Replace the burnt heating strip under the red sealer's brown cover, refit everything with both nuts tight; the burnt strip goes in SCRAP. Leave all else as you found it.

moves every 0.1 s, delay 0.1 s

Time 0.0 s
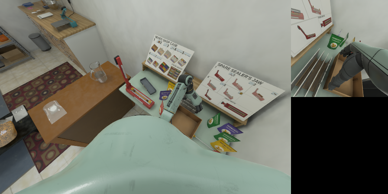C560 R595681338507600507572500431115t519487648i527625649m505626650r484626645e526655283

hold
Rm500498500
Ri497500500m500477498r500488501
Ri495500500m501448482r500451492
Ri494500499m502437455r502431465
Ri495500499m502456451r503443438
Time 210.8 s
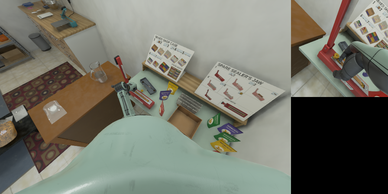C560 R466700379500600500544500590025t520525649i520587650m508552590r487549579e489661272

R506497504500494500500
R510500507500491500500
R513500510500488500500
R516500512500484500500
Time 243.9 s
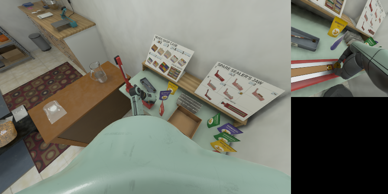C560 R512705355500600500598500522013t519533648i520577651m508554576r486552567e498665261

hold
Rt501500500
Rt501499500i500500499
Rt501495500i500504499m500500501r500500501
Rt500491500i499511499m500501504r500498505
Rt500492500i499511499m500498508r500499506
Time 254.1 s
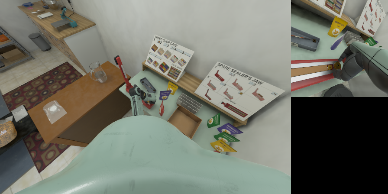C560 R512705354500600500598500521027t519524649i520587650m508553585r487549576e498665261

Rm500500504
Rm500500502
hold
hold
R500496501
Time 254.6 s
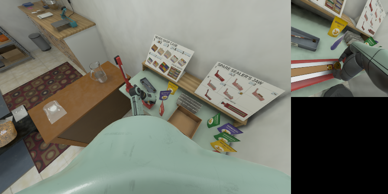C560 R512705354500600500598500521026t520525649i519587650m508553589r487549580e498665261

R500492501
R500491501
R500491500
R500492500
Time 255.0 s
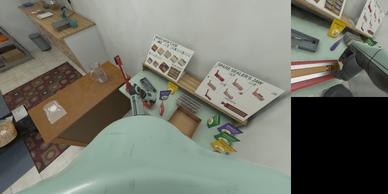C560 R512701355500600500598500521026t520525649i519587650m508553589r487549580e498665261

R499492501500499500500
R497494503500498500500
R495496504500496500500
R492498507500492500500
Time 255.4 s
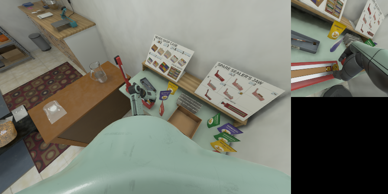C560 R511699356500600500597500525026t520525649i519587650m508553589r487549580e497665262

R489499510500489500500
R485500513500487500500
R483500515500484501500
R481500516500483501500
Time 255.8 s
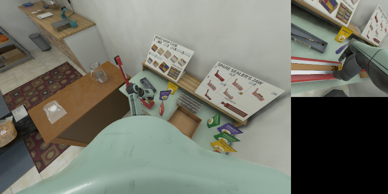C560 R504698361500600500590500544026t520525649i519587650m508553589r487549580e497665263

R481499517500483500500
R481499517501482500500
R481500517501482501500
R481500516500482501500
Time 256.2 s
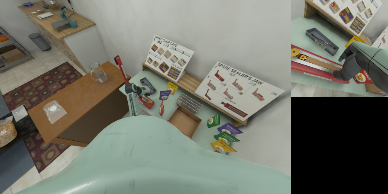C560 R496698369500600500575500567026t520525649i519587650m508553589r487549580e496664265

R481500516500482500500
R481500517501482500500
R481500517501483501500
R481499517501483501500
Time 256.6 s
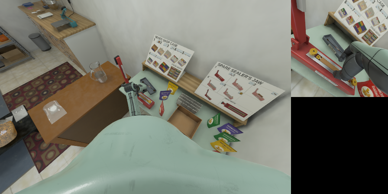C560 R487698376500600499554500584026t520525649i519587650m508553589r487549580e495663268

R482499517501482501500
R482500516500482501500
R481500516500483500500
R481500517501483500500
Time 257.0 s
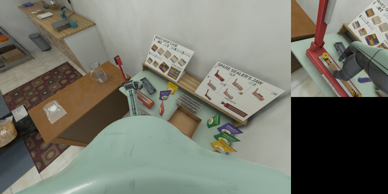C560 R478698384501600499529500596026t520525649i519587650m508553589r487549580e493662273

R482500517501482501500
R483499516500483501500
R485500514500486501500
R488500511501489501500
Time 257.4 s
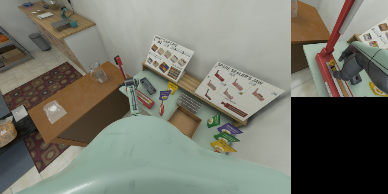C560 R470698390501600499504501600026t520525649i519587650m508553589r487549580e493659279

R491500508501492501500
R496499504500495501500
hold
R500500500501500500500
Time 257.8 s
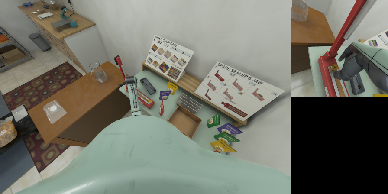C560 R468698393500600499495500600026t520525649i519587650m508553589r487549580e493659281

hold
hold
R500506499
R500511499
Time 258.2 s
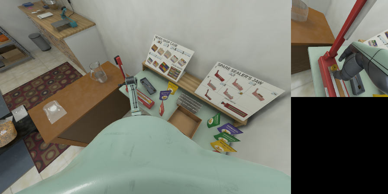C560 R468699393500600500495500600026t520525649i519587650m508553589r487549580e493659280

R499512499
R499509499
R500508499
R500506500
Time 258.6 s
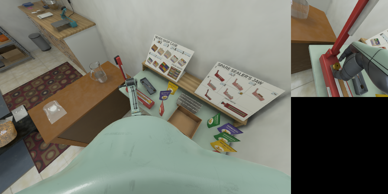C560 R468704392500600500495500600026t520525649i519587650m508553589r487549580e493659279

R500504501
hold
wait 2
Rt500504500i501495500
R500499500t500505500i501494500
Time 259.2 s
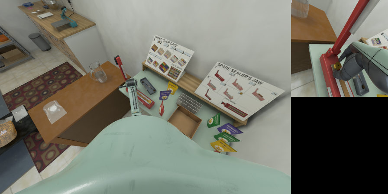C560 R468705392500600500495500600026t520525649i519587650m508552589r487549580e493659279

Rt500505500i501494500
R500499500t499504500i500494500
Rt499504500i500494500
Rt500504500i500494500
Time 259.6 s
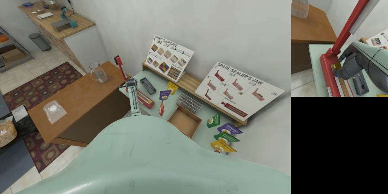C560 R468705392500600500495500600016t519531649i521579650m508553589r487549580e493659279

Rt500504500i500494500
Rt501500500i500498500
Rt501509498i502489497m500500499r500500499
Rt502519494i504480493m500500496r500500496
Rt502525492i504474490
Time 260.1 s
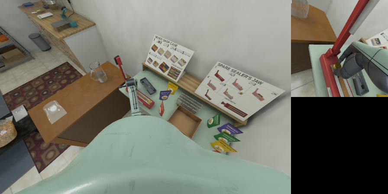C560 R468704393500600501495499600011t520534649i521576651m508553588r487549579e493659279

R500500499i504475490m500500496r500500496
Rm500500496r500500497
Rm500500496r500500497
Rm500500496r500501497
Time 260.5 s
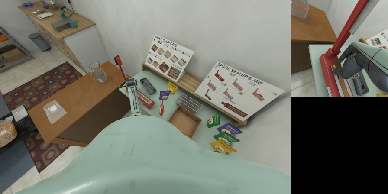C560 R468705392500600501496499600010t519535648i521575650m508553583r487549574e493659279

hold
Rm500500497r500501497
Rm500500497r500501497
hold
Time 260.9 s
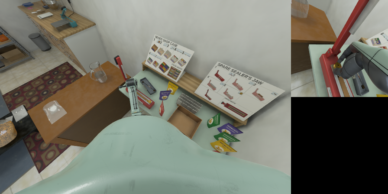C560 R468705392500600501496499600010t519535648i521575650m508553579r487550570e493659279

Rm500501498r500501498
hold
R500500499499503500500
R500499499499509500500
R500499499500514500500
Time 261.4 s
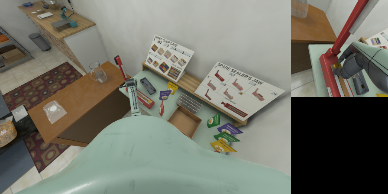C560 R468705392500600500500500600010t519535648i521575650m508554576r487551568e492659279

R500500499500516500500
R500499499500515500500
R500499499500515500500t506523493
R500500499500516499500
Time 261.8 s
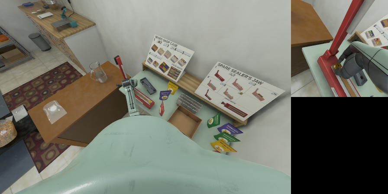C560 R468705392499600500522500597010t517535648i522575650m508554576r487551568e490659280

R500500499500516499500
R500499499500515500500
R500499499500515500500
R500500499499516500500
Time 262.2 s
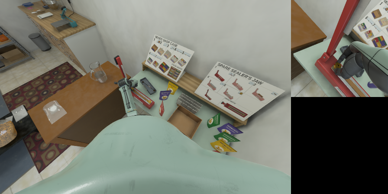C560 R468705392500600501545500590010t518535648i522575650m508554576r487551568e486657282

R500499499499516500500t506524492i503476491
R499499499500515499500
R499500499500515499500
R500499499500515500500
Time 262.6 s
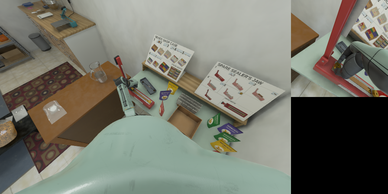C560 R468705392500600500564500576010t519535648i521575650m508554576r487551568e483654287

R500499499500515500500
R499499500499516500500
R499500500499516500500
R499499500500515500500
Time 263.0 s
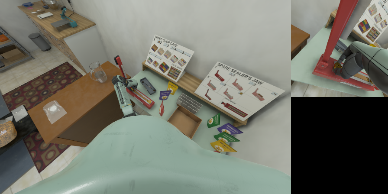C560 R468705392500600500581500559010t519535648i521575650m508554576r487551568e479650292

R499499499500515500500
R499500500500515500500
R499499500499515500500
R499499499499511500500
